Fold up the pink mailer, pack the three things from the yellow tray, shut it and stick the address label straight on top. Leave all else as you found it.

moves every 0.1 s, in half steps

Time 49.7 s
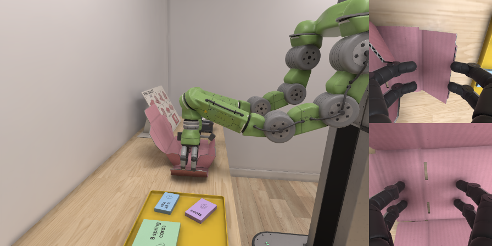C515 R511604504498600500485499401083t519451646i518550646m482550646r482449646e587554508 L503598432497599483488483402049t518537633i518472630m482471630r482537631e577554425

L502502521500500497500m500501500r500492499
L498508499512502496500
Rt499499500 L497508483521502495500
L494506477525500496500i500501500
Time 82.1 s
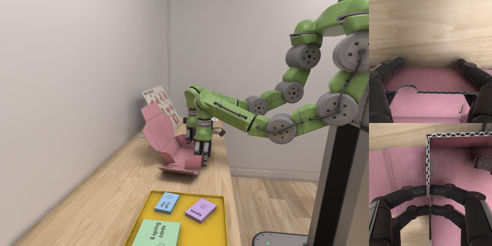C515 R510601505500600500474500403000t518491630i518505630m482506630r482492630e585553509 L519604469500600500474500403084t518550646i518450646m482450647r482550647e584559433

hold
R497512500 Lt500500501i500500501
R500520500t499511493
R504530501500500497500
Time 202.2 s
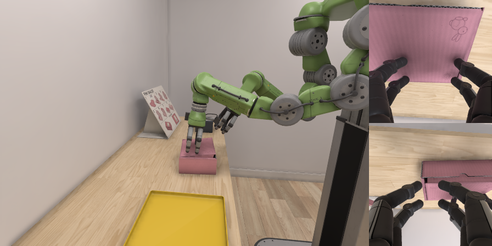C515 R540574487447585502495500400025t518479646i518521647m482521646r482479646e640555500 L507585457486599501495500400076t519546646i518454647m482454647r482546646e582539421

R488478552501502508500 L506518499
R490482542503500507500 L504518498
R496490524502500504500 L504516498
R500496507 L503514500
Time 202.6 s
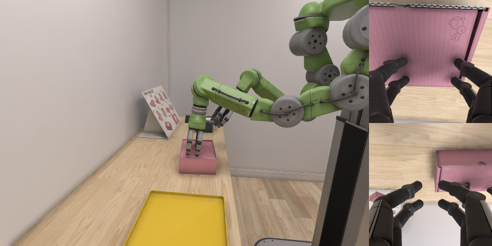C515 R537570498443582502495500400025t518479646i518521647m482521646r482479646e640555499 L507588457486599501495501400075t519546646i518454647m482454647r482546646e583540421

hold
L502510497i500499501
L502496497i500498501
L504480498497502500500t499500500
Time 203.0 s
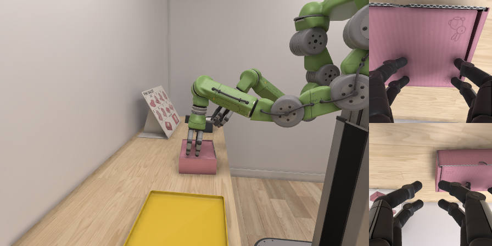C515 R537570498443582503495500400025t518479646i518521647m482521646r482479646e640555499 L507588457486599501495501400076t519546646i518454647m482454647r482546646e582540421

L500468503497510500500
L498468503497518500500i500501499
L494476505498526499500
L491484506498530499500
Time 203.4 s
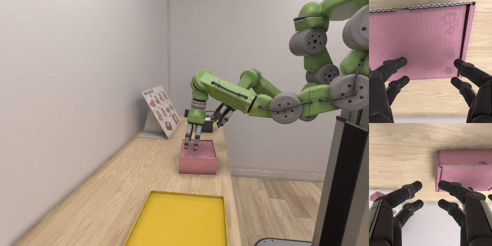C515 R537570498443582503495500400025t518479646i518521647m482521646r482479646e641555499 L506582458487599501482499402076t518546646i518454646m482454647r482546646e581537422

L490488508497534498500t501500500
L490490508497536498500
L492488509497536498500
L493488507498536499500
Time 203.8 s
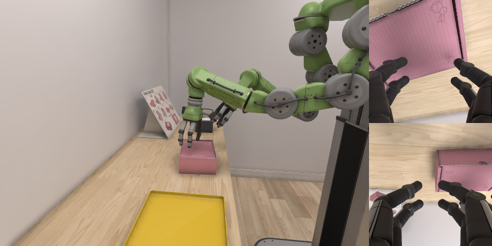C515 R537570498443582503495500400025t518479646i518521647m482521646r482479646e641555499 L504580460490599502457497410076t519546646i518454646m482454647r482546646e577533423

L493486507498536499500
L491488506497534498500
L490488508497534498500
L490488508497536498500
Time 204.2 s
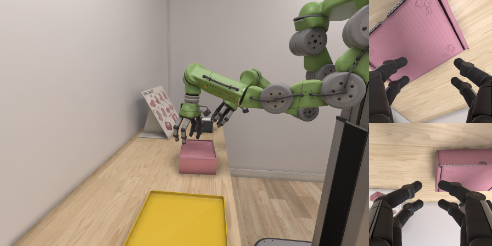C515 R537570498443582503495500400025t518479646i518521647m482521646r482479646e641555499 L502577462492600503434497425076t519546646i518454646m482454647r482546646e574529425

L492488509498536499500
Re498502499 L493488507500536497500e485472507
L493488507498536496500
L491486506497536498500
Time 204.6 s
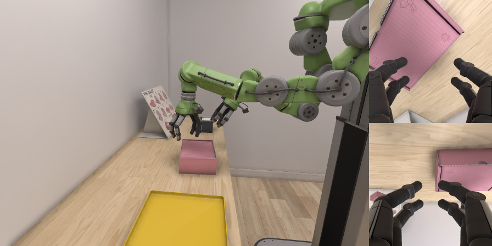C515 R537570498443582503495500400025t518479646i518521647m482521646r482479646e641555499 L499575464495600503416497446076t519546646i518454646m482454647r482546646e570524427

L493488507498534499500
L492488509498534499500
L490488508497536498500
L490488508497536498500
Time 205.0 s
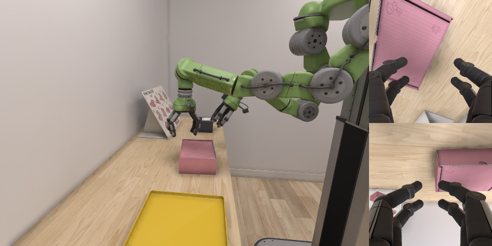C515 R537570498443582503495500400025t518479646i518521647m482521646r482479646e641555499 L497573466497600502405498468076t519546646i518454646m482454647r482546646e567519429

L493488507498534499500
L494488505498532499500
L494490505498528499500
L495490507498522499500
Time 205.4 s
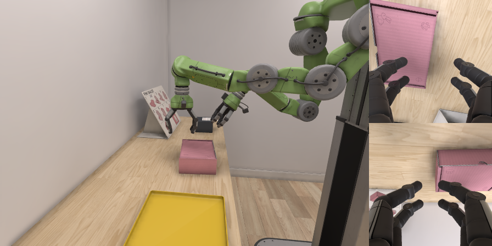C515 R537570498443582503495500400025t518479646i518521647m482521646r482479646e641555499 L495571467499600500400499493076t519546646i518454646m482454647r482546646e563514431

L498492503500516500500
L499494502500512500500
L500498500500508500500
L501498498
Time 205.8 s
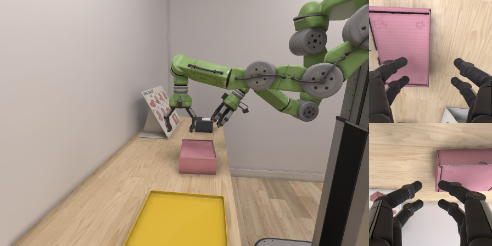C515 R537570498443582503495500400025t518479646i518521647m482521646r482479646e641555499 L494570468500600500400500505076t519546646i518454646m482454647r482546646e562512432

hold
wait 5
L504498498
hold
hold
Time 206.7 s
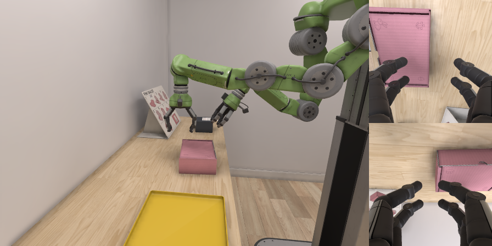C515 R537570498443582503495500400025t518479646i518521647m482521646r482479646e641555499 L494570468500600500400500505076t519546646i518454646m482454647r482546646e563512432

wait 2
R498498506503500502500 L501498498
R493498517509500504500
R489498529514500505500
R486496544519500508500
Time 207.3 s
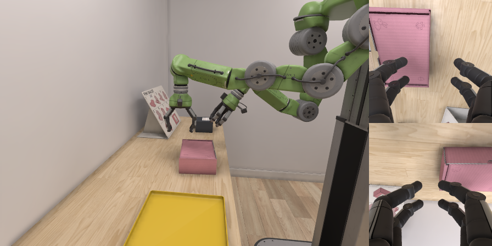C515 R535570502441580508495506400025t518479646i518521647m482521646r482479646e640556499 L494569468500600500400500505076t519546646i518454646m482454647r482546646e562512432

R483492556525500510500
R480488567534500511500
R480484578540500513500
R483480588545500512500
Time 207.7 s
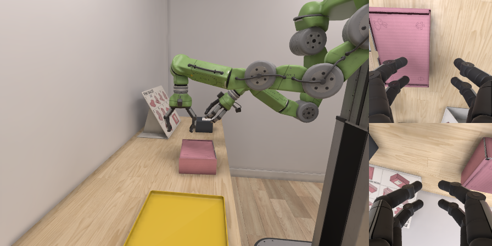C515 R530568517434571525494528404025t518479646i518521647m482521646r482479646e641556498 L494569468500600500400500505076t519546646i518454646m482454647r482546646e562512432

R484474596552500509500
R486468600558500508500
R491460604564498506500
R497452603569498502500
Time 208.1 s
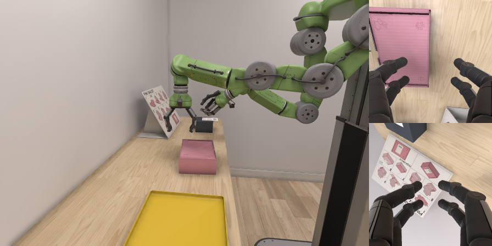C515 R526560540430551550493565424025t518479646i518521647m482521646r482479646e641558497 L494569468500600500400500505076t519546646i518454646m482454647r482546646e562512432

R502446599576498499500
R506444592581496493500
R509440582584496488500
R511440568586496485500
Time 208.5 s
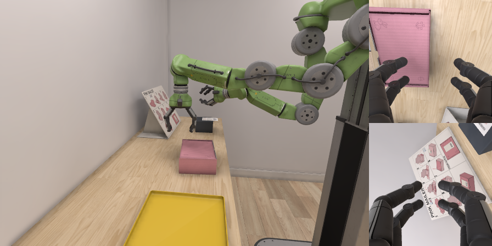C515 R527547561430519568499596472025t518479646i518521647m482521646r482479646e641559496 L494569468500600500400500505076t519546646i518454646m482454647r482546646e562512432

R511444554588496478500
R507452539590494472500
R506464523591492468500
R503476509591492464500
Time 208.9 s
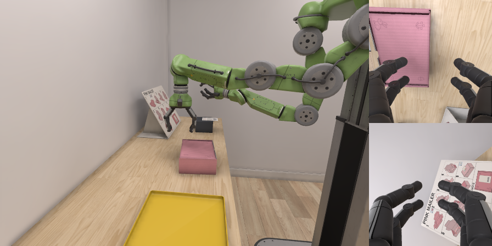C515 R528537571426487566518591538025t518479646i518521647m482521646r482479646e641559494 L494569468500600500400500505076t519546646i518454646m482454647r482546646e562512432

R498486499591492461500
R499492492586490460500
R498488489585488462500e487508498
R501482488584488466500e482504505
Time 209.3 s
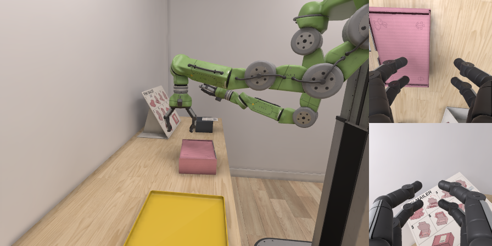C515 R527534569415472545533539586025t518479646i518521647m482521646r482479646e640561493 L494570468500600500400500505076t519546646i518454646m482454647r482546646e562512432

R505478489583488468500e479504510
R510480490583490468500e478502514
R515492493579490467500
R519508497576490465500
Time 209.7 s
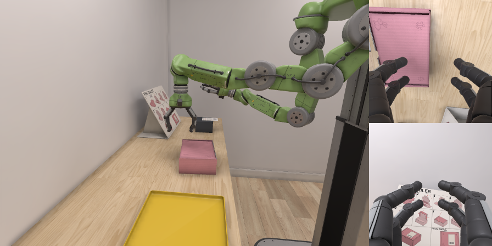C515 R528531567406473521528473592025t518479646i518521647m482521646r482479646e635562495 L494569468500600500400500505076t519546646i518454646m482454647r482546646e562512432

R525524503573490461500
R532536510567492459500
R539548515563492459500
R545552519559492458500
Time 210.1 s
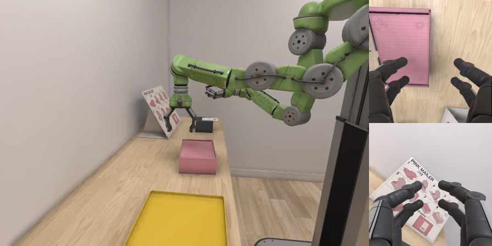C515 R533538569401493507510429570025t518479646i518521647m482521646r482479646e632562499 L494570468500600500400500505076t519546646i518454646m482454647r482546646e562512432

R552556524552492456500
R558556526544492458500
R559554527540492460500
R562550526535492461500
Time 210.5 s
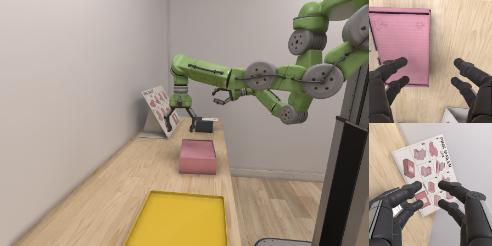C515 R547553576403525504478409534025t518479646i518521647m482521646r482479646e631561503 L494569468500600500400500505076t519546646i518454646m482454647r482546646e562512432

R561546525530494465500
R559540524526494467500
R557532520521494470500
R550526515516496474500
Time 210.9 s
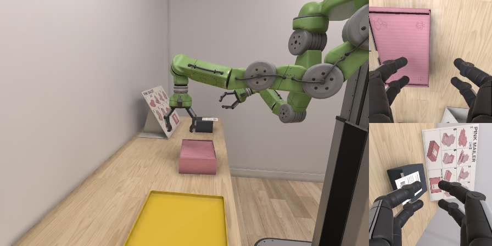C515 R560563581412547507454412514025t518479646i518521647m482521646r482479646e631561507 L494569468500600500400500505076t519546646i518454646m482454647r482546646e562512432

R541522511512498479500
R532516510509498484500
R521510505505498489500
R512504501503498495500
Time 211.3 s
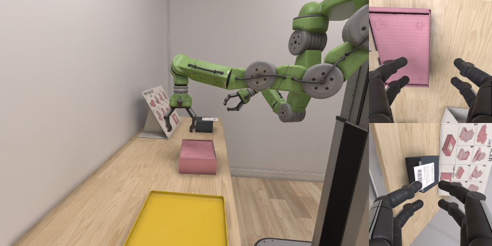C515 R567568584418557509443418507025t518479646i518521647m482521646r482479646e631560508 L494569468500600500400500505076t519546646i518454646m482454647r482546646e562512432

hold
hold
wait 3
R502496497
hold
